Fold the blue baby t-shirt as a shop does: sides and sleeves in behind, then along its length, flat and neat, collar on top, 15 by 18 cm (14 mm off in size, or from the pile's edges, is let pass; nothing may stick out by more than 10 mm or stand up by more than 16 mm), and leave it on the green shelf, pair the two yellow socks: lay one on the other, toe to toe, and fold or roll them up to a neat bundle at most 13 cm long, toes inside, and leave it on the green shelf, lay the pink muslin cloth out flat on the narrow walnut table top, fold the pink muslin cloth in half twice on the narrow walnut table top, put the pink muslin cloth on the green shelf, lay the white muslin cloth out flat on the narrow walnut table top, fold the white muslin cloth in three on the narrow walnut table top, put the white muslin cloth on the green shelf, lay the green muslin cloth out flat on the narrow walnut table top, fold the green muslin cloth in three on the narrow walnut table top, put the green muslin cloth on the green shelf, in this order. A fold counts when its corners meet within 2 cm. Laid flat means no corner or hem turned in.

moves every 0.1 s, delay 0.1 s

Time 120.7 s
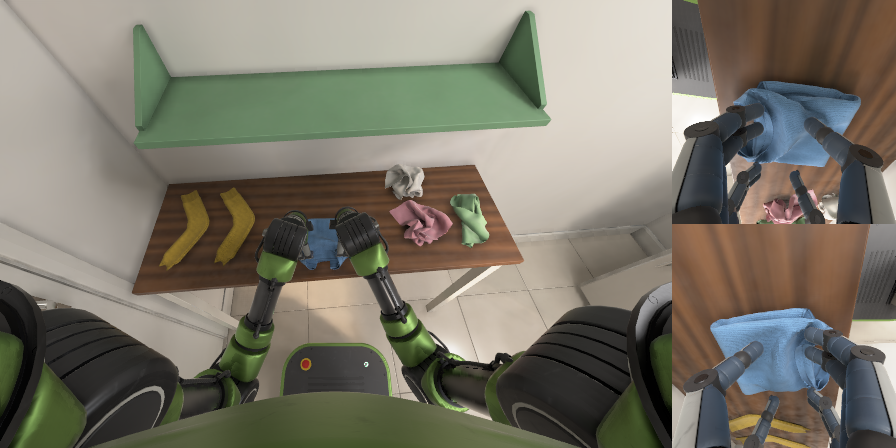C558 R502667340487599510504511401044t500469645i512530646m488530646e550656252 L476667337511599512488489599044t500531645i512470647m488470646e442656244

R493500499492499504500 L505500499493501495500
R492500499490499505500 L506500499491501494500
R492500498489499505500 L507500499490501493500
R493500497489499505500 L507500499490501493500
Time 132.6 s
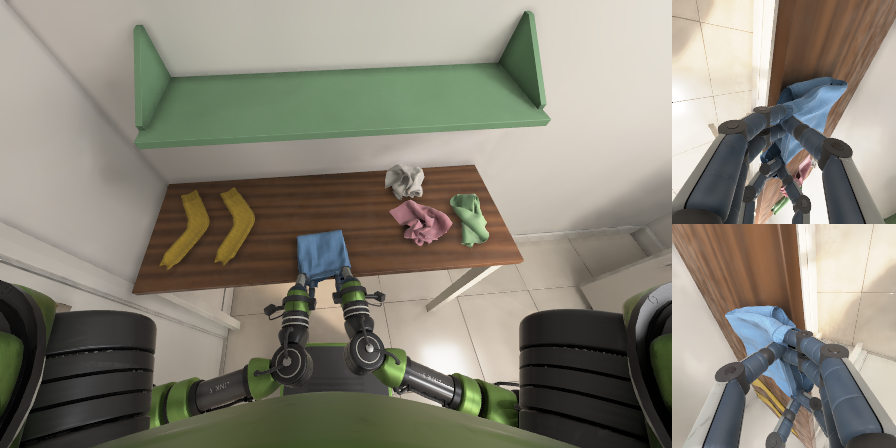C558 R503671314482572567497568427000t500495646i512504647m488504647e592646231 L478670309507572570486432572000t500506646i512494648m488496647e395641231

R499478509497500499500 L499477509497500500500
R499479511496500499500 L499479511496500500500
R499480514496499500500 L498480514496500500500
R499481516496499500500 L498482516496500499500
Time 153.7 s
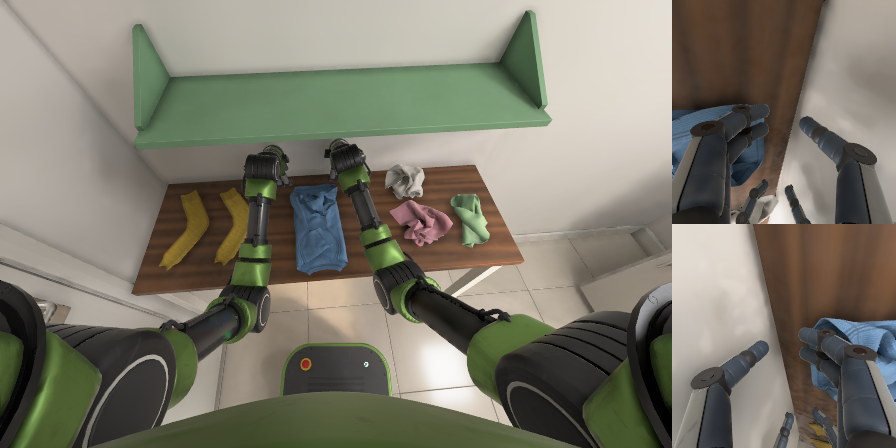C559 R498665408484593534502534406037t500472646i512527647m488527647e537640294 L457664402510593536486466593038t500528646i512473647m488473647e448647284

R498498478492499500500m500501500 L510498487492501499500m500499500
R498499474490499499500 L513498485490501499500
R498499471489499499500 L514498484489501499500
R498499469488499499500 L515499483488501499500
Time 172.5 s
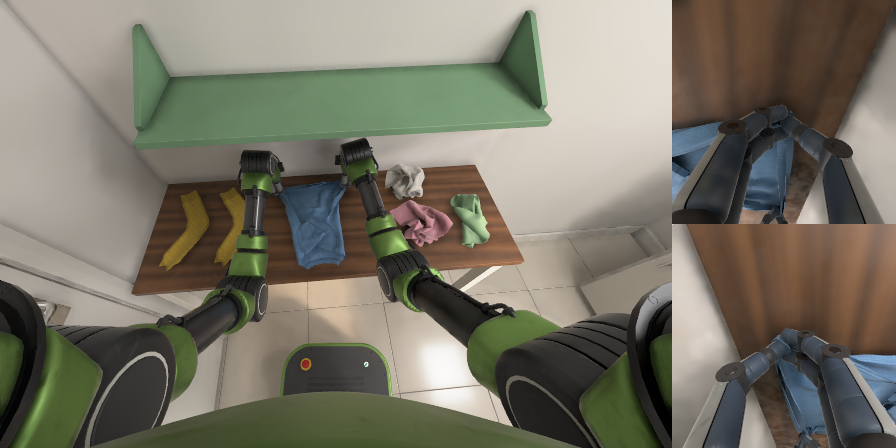C559 R509676403493599508505508400000t500496645i512506648m488503647e539637299 L450676395506599510488491599000t500505645i512495647m488501645e447645288

R501501499 L500501499
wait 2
L501499499
L501497499
L502495500
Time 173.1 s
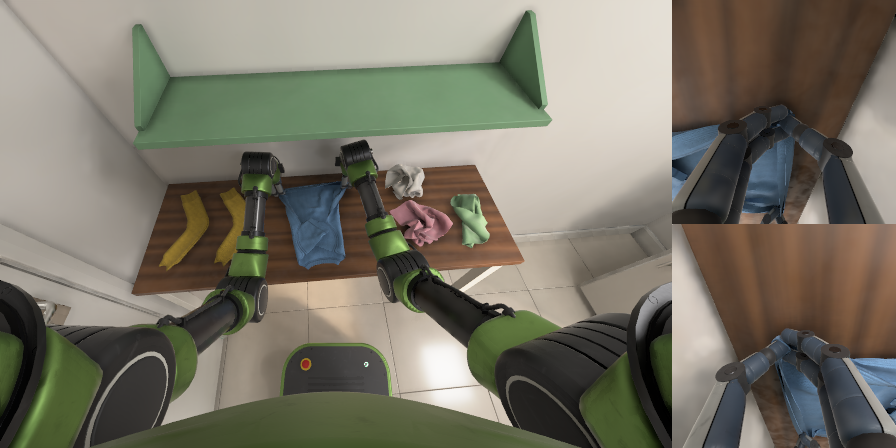C559 R509677403493599508505508400000t500496645i512506648m488503647e539637299 L450676395506599510488491599000t500505645i512495647m488501645e447645288

L503493500500499501500
L504490501
L505489501
L507487501500500501500
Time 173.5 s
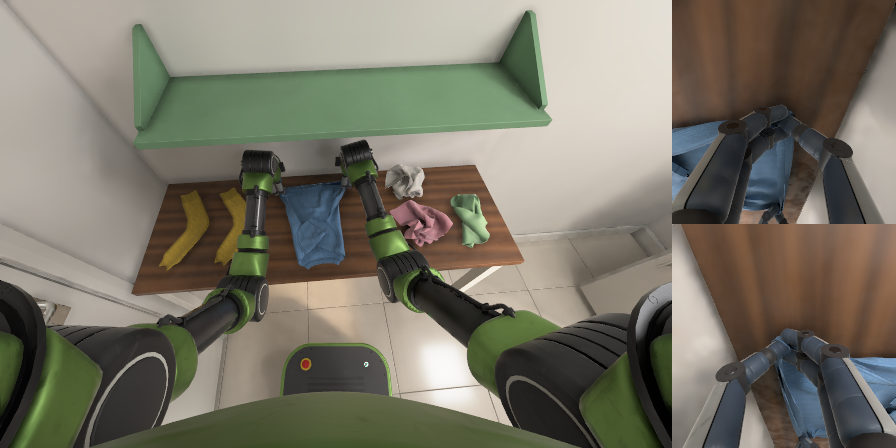C559 R509677403493599508505508400000t500496645i512506648m488503647e539637299 L451674395506599510488491599000t500505645i512495647m488501645e447645289

L508487502
L509488502
L510489503500500499500
L512491502500500498500
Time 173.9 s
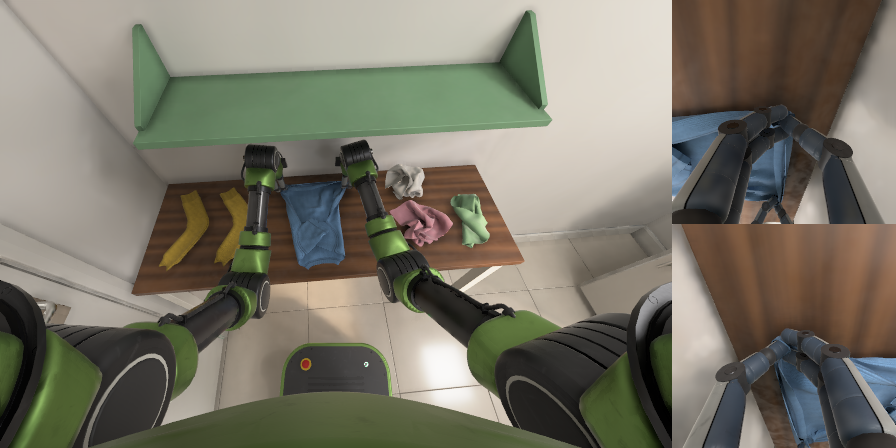C559 R509677403493599508505508400000t500496645i512506648m488503647e539637299 L453671396505599510488491599000t500505645i512495647m488501645e448644291

L513491503500500497500
L514492503500500497500
L514492503500500497500
L515494503500500497500
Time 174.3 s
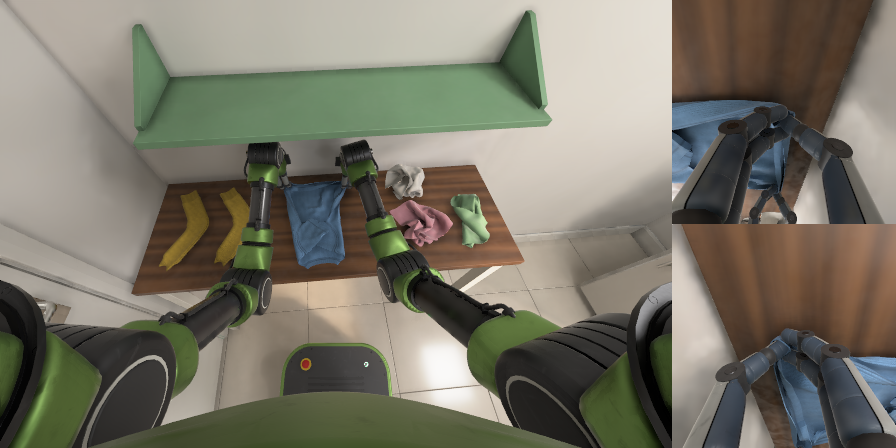C559 R509677403493599508505508400000t500496645i512506648m488503647e539637299 L457668397508599510487491599000t500505645i512495647m488501645e449643293

L515496503500501496500
L515499502501501496500
L514501502501500496500
L514504502501500496500
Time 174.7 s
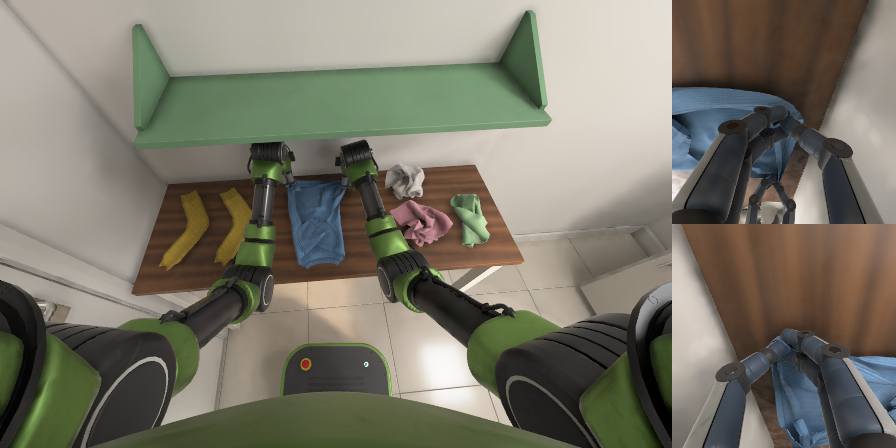C559 R509677403493599508505508400000t500496645i512506648m488503647e539637299 L462667398512599510488492599000t500505645i512495647m488501645e450642294

L513507503501500495500
L512509502500500495500
L511510502500500496500
L510509501500500497500
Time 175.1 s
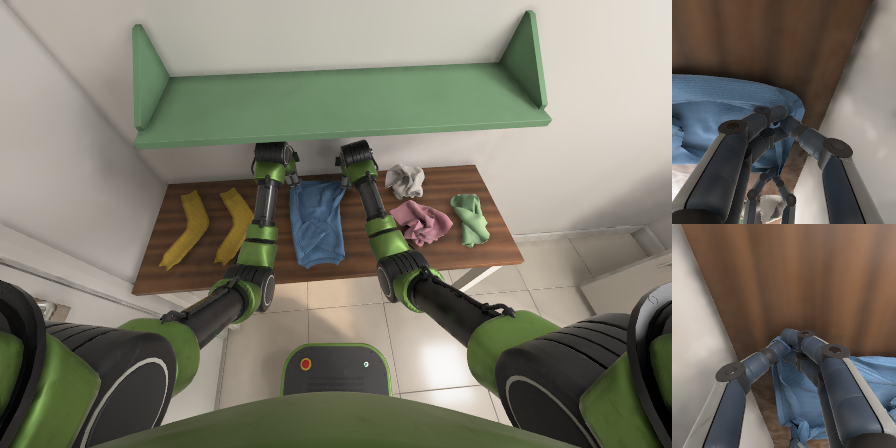C559 R509677403493599508505508400000t500496645i512506648m488503647e539637299 L466670399517598510487492599000t500505645i512495647m488501645e451642294

L508509501501500498500
L506509500501500498500
L505508500
L503506500
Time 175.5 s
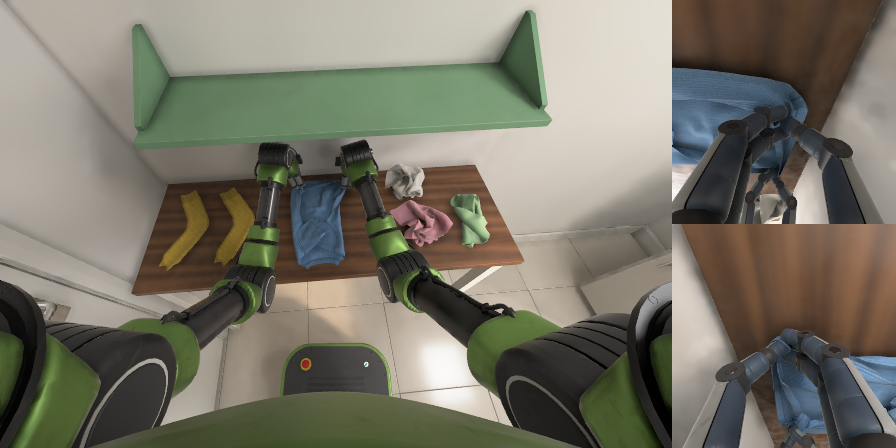C559 R509677403493599508505508400000t500496645i512506648m488503647e539637299 L469673400519598511487492599000t500505645i512495647m488501645e451642293

L502504499
L501502499
L501501499
hold
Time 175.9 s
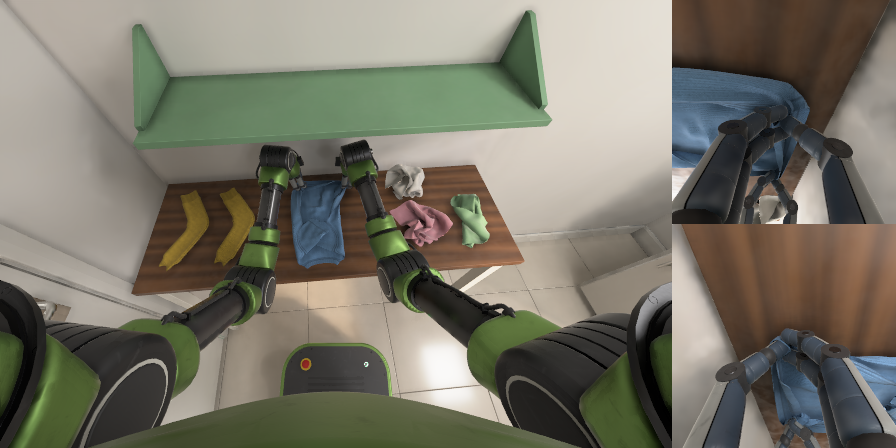C559 R509677403493599508505508400000t500496645i512506648m488503647e539637299 L469674400520597511487492599000t500505645i512495647m488501645e451642293

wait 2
R500498499
R499497499
R498494499 L501499499500500499500
R498492500
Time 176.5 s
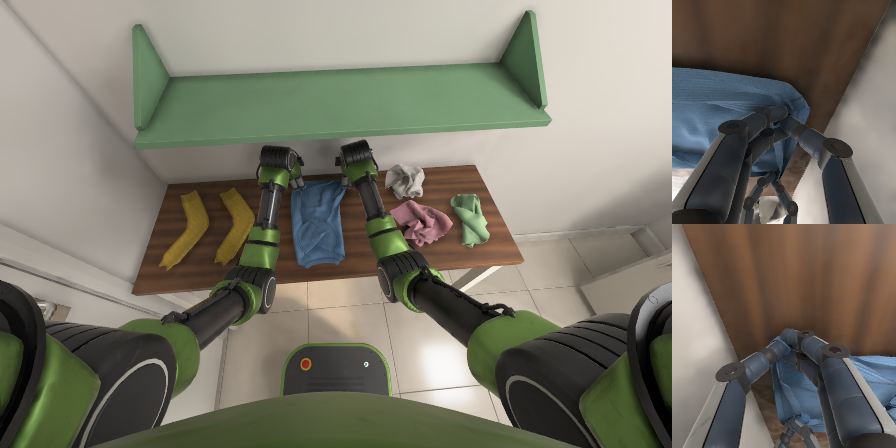C559 R509676403493599508505508400000t500496645i512506648m488503647e539637299 L469675400520597511487492599000t500505645i512495647m488501645e451642293

R497490500 L501499500
R495489500500501499500 L502498500
R493488500 L502498500500500499500
R492487501
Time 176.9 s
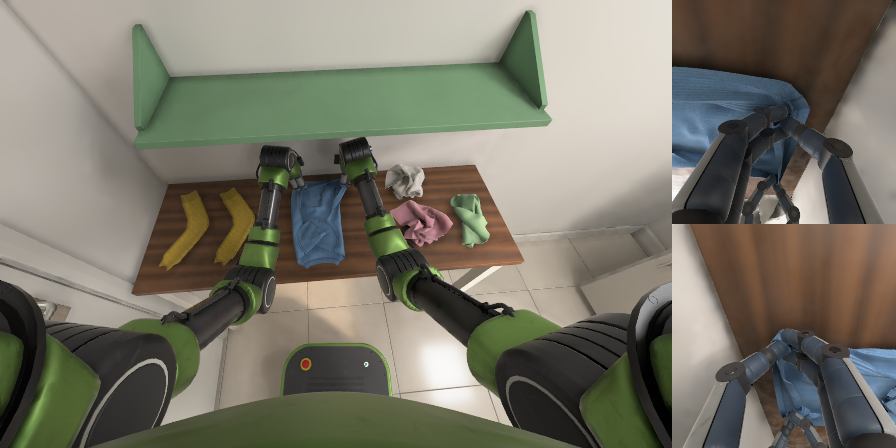C559 R508673403493599508505508400000t500496645i512506648m488503647e538636300 L470674400521597511487492599000t500505645i512495647m488501645e451642293

R490488501500500500500 L502499500
R489489501500500502500 L503499500500500499500
R488490501500500503500 L504499500
R487491501500500504500 L504500500500500499500
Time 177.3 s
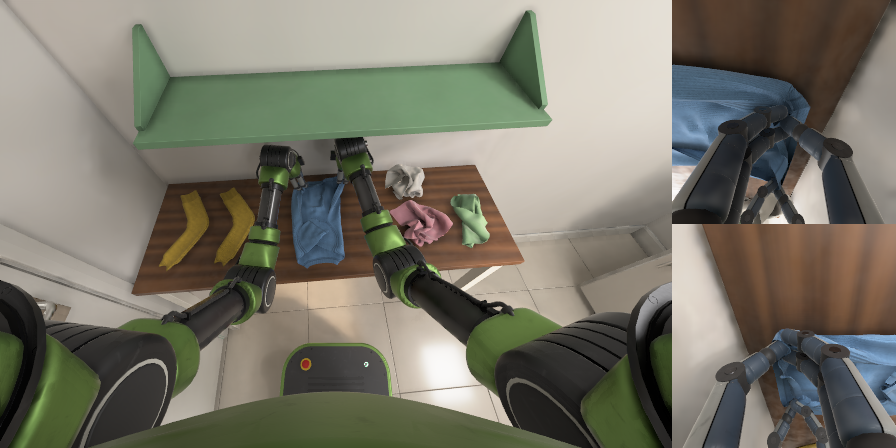C559 R504670404492599508504508400000t500496645i512506648m488503647e537634302 L471674401522597511487492599000t500505645i512495647m488501645e451642294

R486492501500499504500
R485493500500499504500 L503500499500500499500
R485495501500500505500
R485497501500500505500 L502500499501500499500
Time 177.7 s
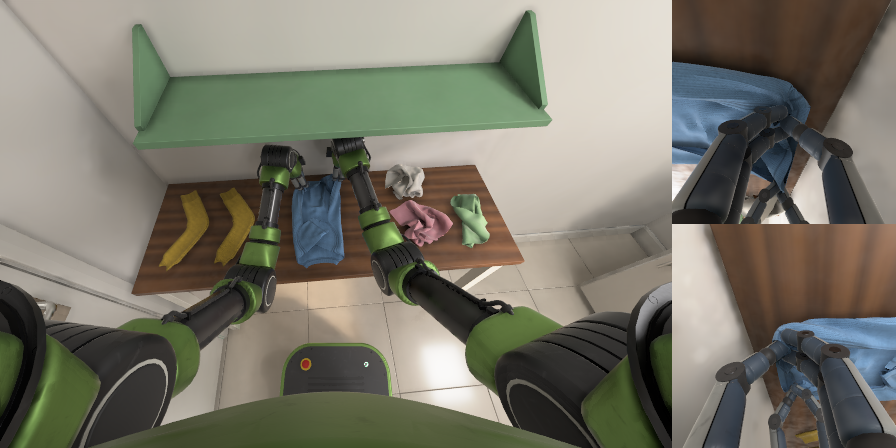C559 R500668405488599508505508400000t500496645i512506648m488503647e535633303 L471674401522597511487492599000t500505645i512495647m488501645e451642294

R485499501500500505500 L502500499501500499500
R485502501500500505500
R486505500500500505500 L501500499500500499500
R487508500500500506500 L501500499500500498500
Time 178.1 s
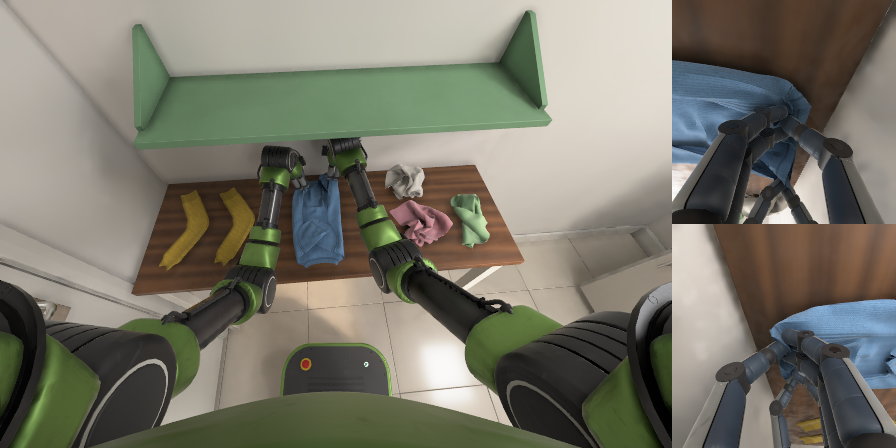C559 R495668405483598508504508400000t500496645i512506648m488503647e534632304 L472675401523597511487492599000t500504645i512495647m488501645e451642293

R488509500500499506500
R488510500499499505500
R490510500499500504500
R491509500500500504500
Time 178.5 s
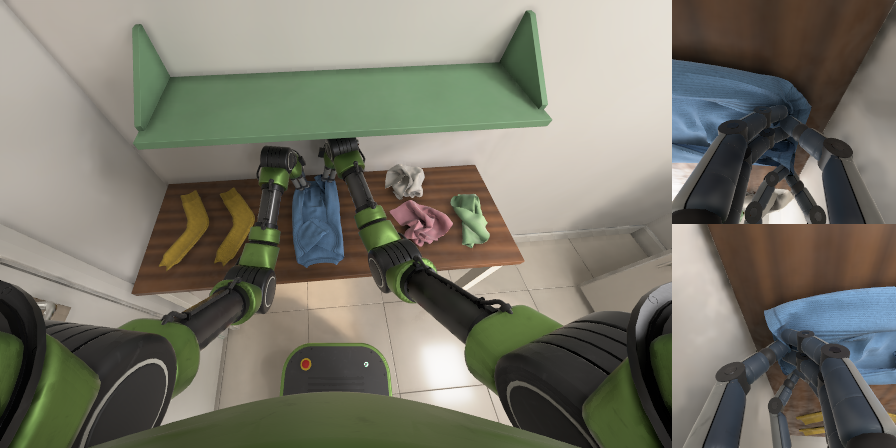C559 R491671405478597507504508400000t500496645i512506648m488503647e534632304 L472675401525596511487492599000t500504645i512495647m488501645e451642293

R493508499 L500500500
R494507499500500503500
R496505499
R498504499
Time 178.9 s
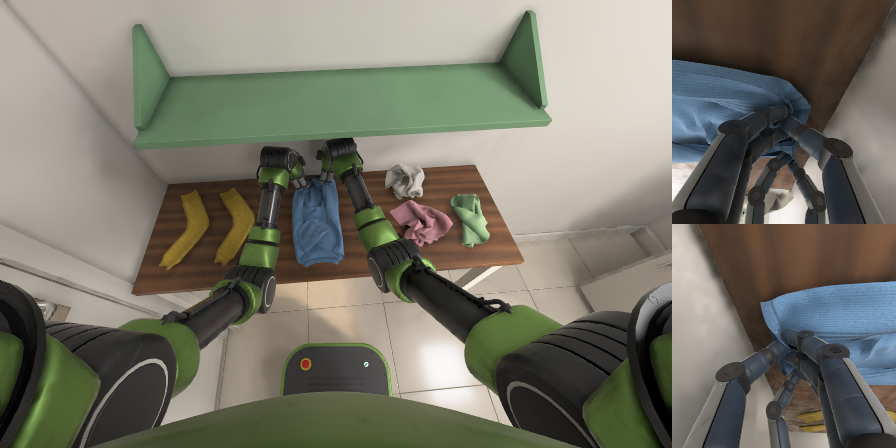C559 R488674406474596507504508400000t500496645i512506648m488503647e534632304 L472675401525596511487492599000t500504645i512495647m488501645e451642293

R499502499
hold
hold
hold
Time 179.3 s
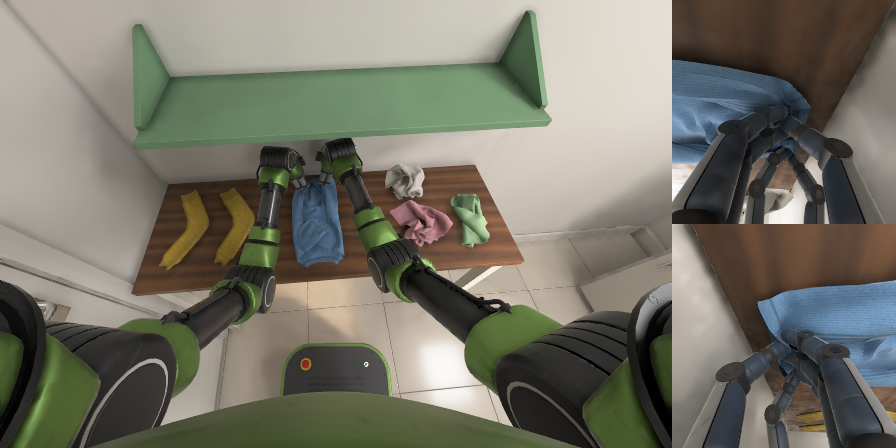C559 R488675406474596506504508400000t500496645i512506648m488503647e534632304 L472675401525596511487492599000t500504645i512495647m488501645e451642293

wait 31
Rt500521488i500480489m500483491 Lt500478487i500519490m500513493
Rt500509494i500491494m500493495 Lt500490493i500509494m500502497
Rt500493499i500506498m500508499 Lt500507499i500494499m500488501
Rt500485501i500511499m500515500 Lt500515500i500489499m500482501
Rt500482502i500513499m500515500 Lt500517502i500486500m500483502
Rm500512501 Li500486500
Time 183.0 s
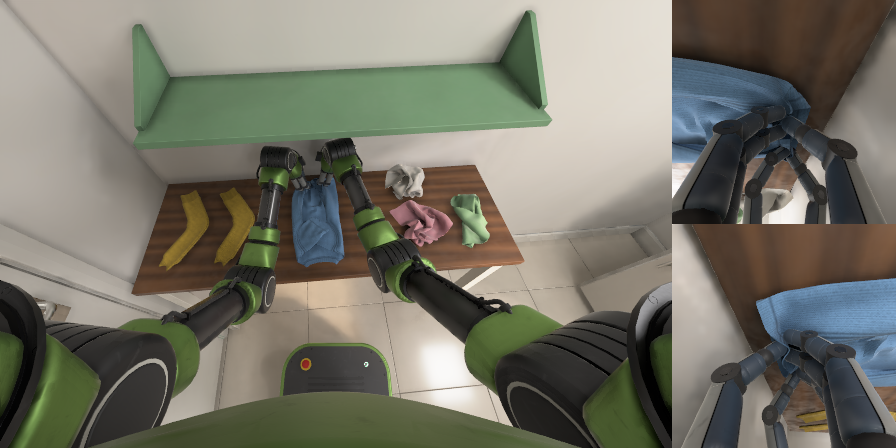C559 R488675406474596506504508400006t500488645i512512646m488511646e534632304 L472675401525596511487492599006t500513644i512490646m488489646e451642293

Rt500495500i500505500m500505500 Lt500505500i500489500
Lt500501500i500492500m500498500
Lt500499500
Rt500501500 Li500497501
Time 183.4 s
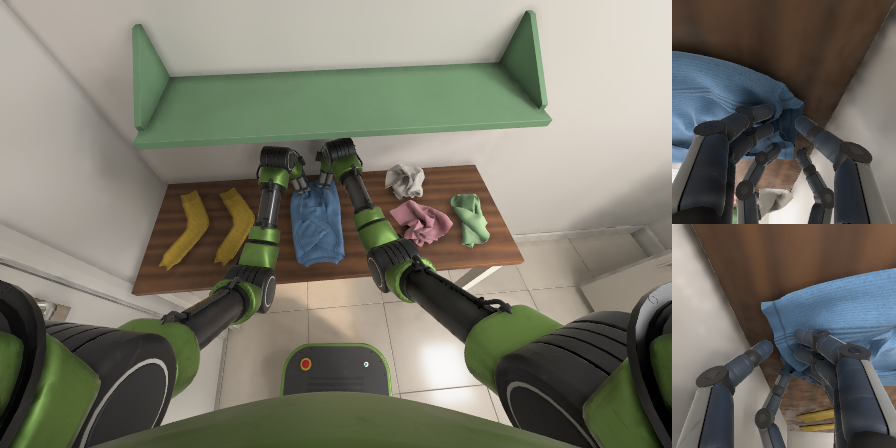C559 R488675406474596506504508400022t500480645i512519646m488519646e534632304 L472675401525596511487492599024t500521645i512478646m488481647e451642293

Li500499501
R500499500 Li500500501
R500498500 L500498500i500502501
R500496501502500500500 L500496500501500500500i500502501
R501493501503500500500 L500493501502500501500i500503501
R501489502505501500500 L500488501503500501500i500503500
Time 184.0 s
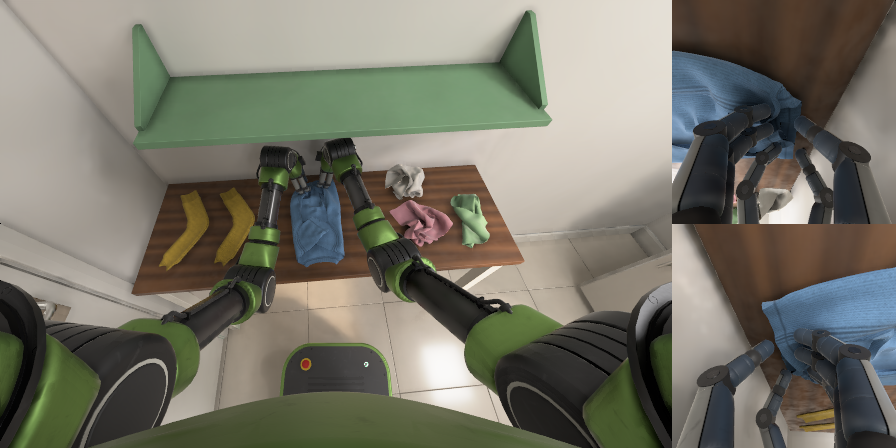C559 R488674406474596507504508400021t500480645i512519647m488519646e534632304 L472675401525596511487492599023t500520646i512478647m488481647e451642293

R501486502507501500500 L500485501505500501500
R501485501508501499500 L499482500506499502500i500502499
R502484499508501499500 L497483498506499503500
R505485495504501497500 L495485494503499503500
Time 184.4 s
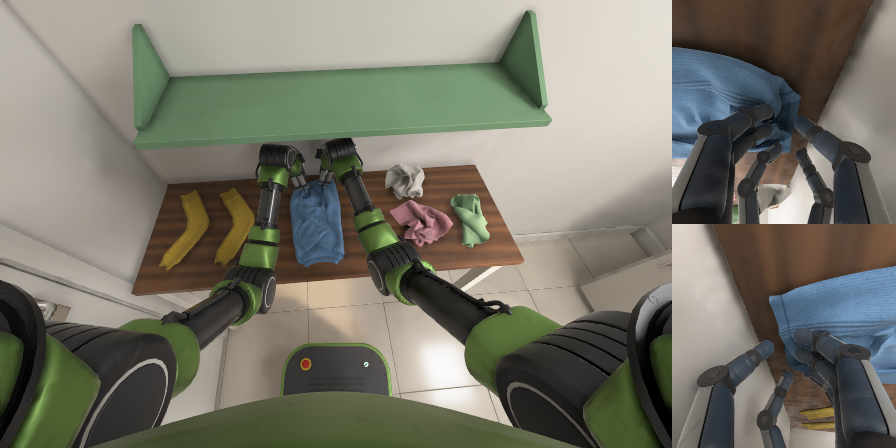C559 R488670407474596514503516401021t500480645i512519647m488519646e534634301 L472670402523596516486487598022t500520646i512481647m488481647e451643292

R508488489500500496500 L493488489500500504500
R512490482497500495500 L492490483498500504500
R515492477496500495500 L490491477497500505500
R517493472496500495500 L490493472496500505500
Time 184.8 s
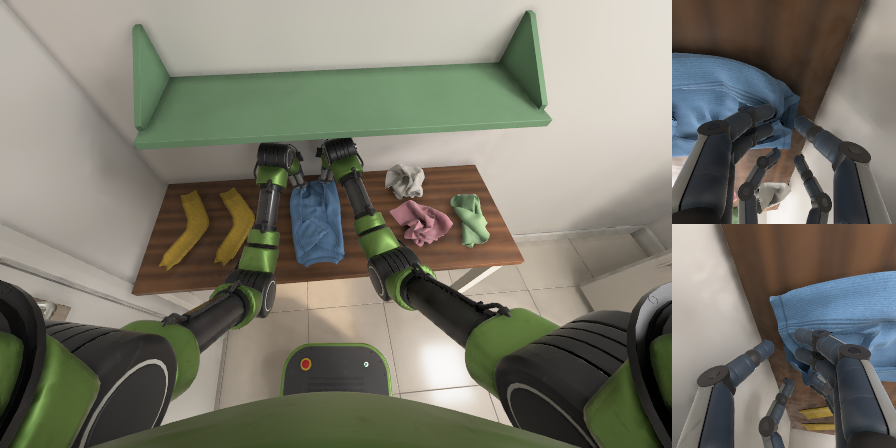C559 R491667404478596515503516401021t500480645i512519647m488519646e535636299 L469667399519597517487485598022t500520646i512481647m488481647e451644290

R517494468496500495500 L491494469496500505500
R515495468495500494500 L493496469496500505500
R513497469495500495500 L495498470495500504500
R510498471495500495500 L497499473495500504500
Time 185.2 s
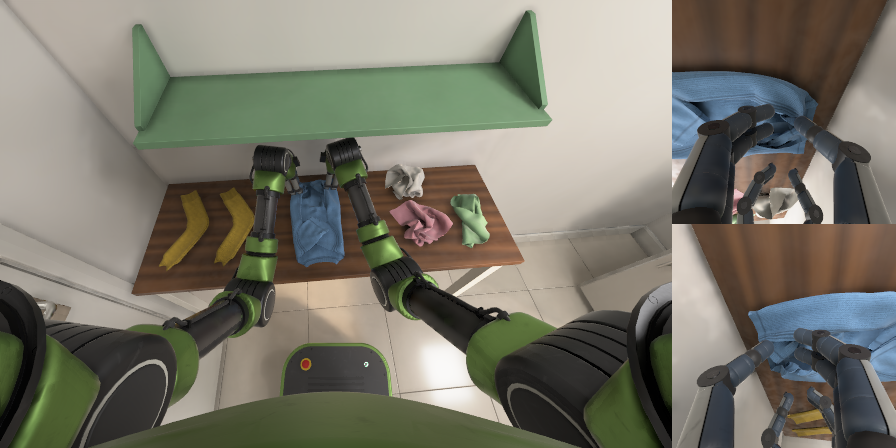C559 R496665393484598510504511401021t500480645i512519647m488519646e536640294 L466665388514598513487489599022t500520646i512481647m488481647e451647285

R509500471495500496500 L498500474494500503500
R508500471495500496500 L499500474494500503500
R507501471495500496500 L500500475495500503500
R505502473495499496500 L500501476495500503500
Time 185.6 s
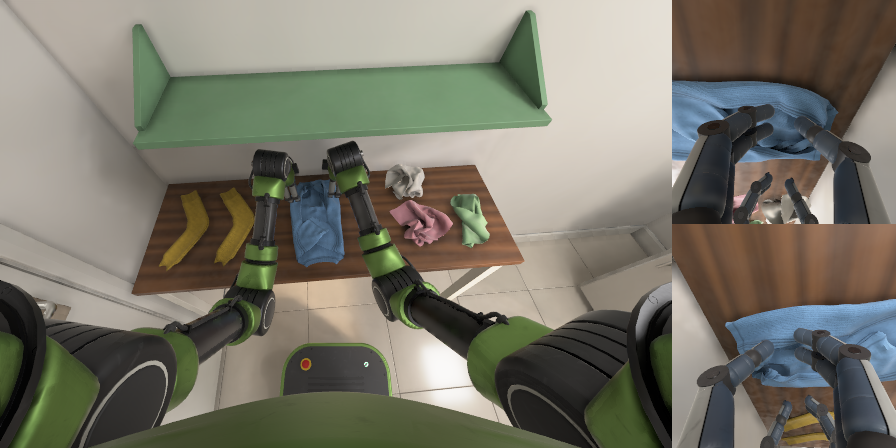C559 R499665385488599506504506400021t500480645i512519647m488519646e537642289 L465665381511599507488494599022t500520646i512481647m488481647e451648281

R504502475495499496500 L500501479496500503500
R503502479 L500502482496501502500
R502502483497500498500 L501502485497501502500
R501502486 L501502488497500501500
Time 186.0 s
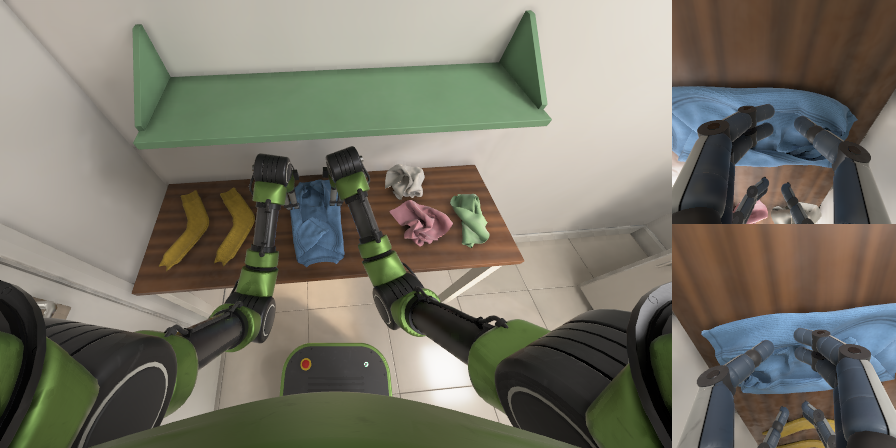C558 R500666378492600501505502400021t500480645i512519647m488519646e538644286 L465666375508600503488498599022t500520646i512481647m488481647e451649279

R501501490498500499500 L501501492498500501500
hold
hold
hold
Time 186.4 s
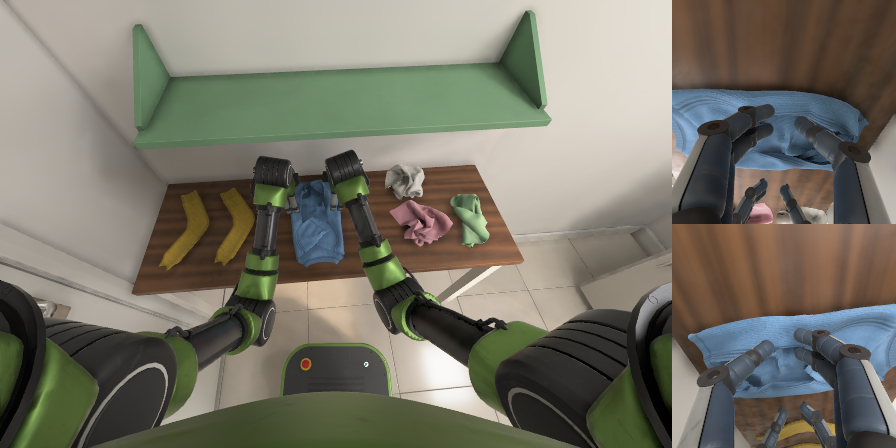C558 R500666375493600499505500400021t500480645i512519647m488519646e538645285 L465666372507600501488500599022t500520646i512481647m488481647e451650278

hold
R500500499t500493500i500507500m500507500 L500500499t500506500i500493500m500493500
R501501499t500487500i500513500m500513500 L499501499t500513500i500487500m500487500
R501503499 L499503498
R502505499 L499505498
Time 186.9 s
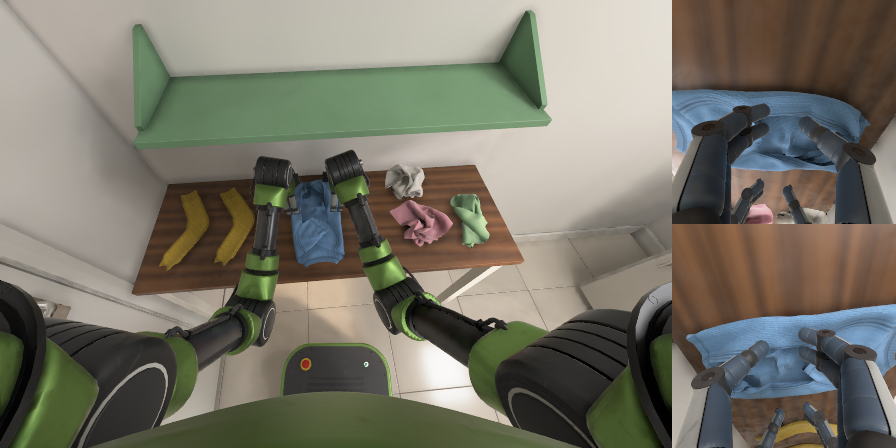C559 R500667375493600499505500400041t500470646i512529647m488528646e538645285 L465667372507600501488500599041t500530646i512472647m488472647e451650278

R502507499501500499500 L500507498500500501500
R502509499 L500508498
R501510499 L500510498
R501512499500500499500 L500511498500500501500
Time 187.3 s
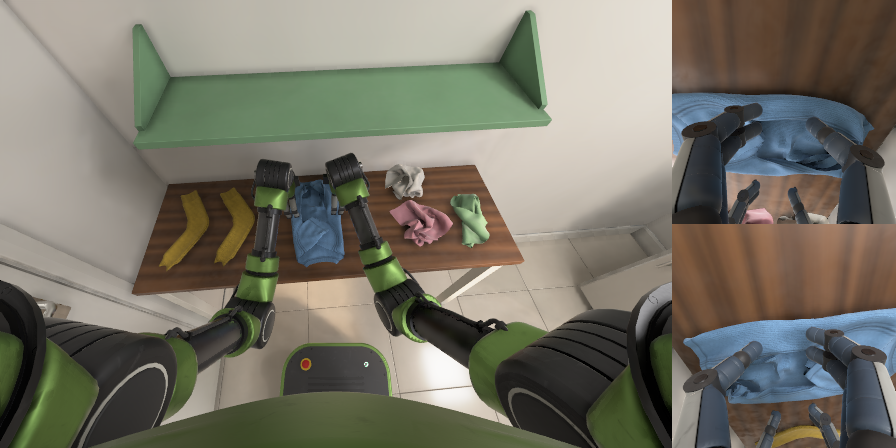C559 R501670375494600500505500400047t500467645i512532647m488532646e538646284 L465669372506600501488500599048t500533646i512468647m488468647e451650277

R501513500 L500513498
R500513499 L500513499
R499512499 L501513499
R498510499 L503511499
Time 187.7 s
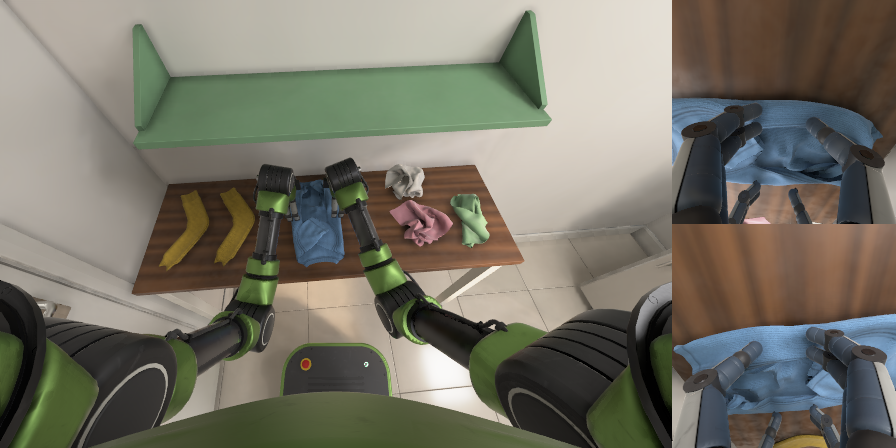C558 R501674375495600500505500400047t500467645i512532647m488532646e539646283 L465674372506600500488500599048t500533646i512468647m488468647e451651275

R495507499500500501500 L506507499
R492504499500500502500 L509504500501500498500
R489501498 L513501500
R487499498500500503500 L516500500500500497500
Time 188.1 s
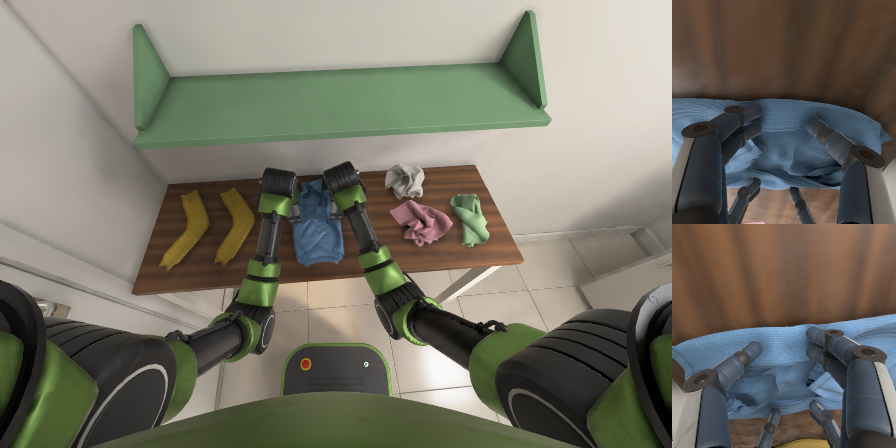C558 R499676375493600499505500400047t500467645i512532647m488532646e538646283 L467676372507600501488500599048t500533646i512468647m488468647e451651274

R487499498500500503500 L516499500500500497500
R489499498500500503500 L513499501500500497500
R493498499500500503500 L508498500500500497500
R497496499 L504496500
